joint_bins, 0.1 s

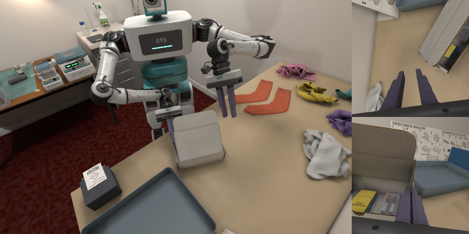R joints 73 13 -119 112 -7 -99 117, 514 -21 98, 96 3 -29, 3 -100 -1, 2. L joints 77 48 -67 121 56 -98 14, 519 214 213, 54 9 -84, -63 -62 -47, 28. Torso joints 366. Base. Camera 935 -40 676, -70 6 -71, 17 98 -8

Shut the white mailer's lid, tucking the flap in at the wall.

128 128 128 128 128 128 128 1 136 114 129 105 145 122 101 55 128 128 128 128
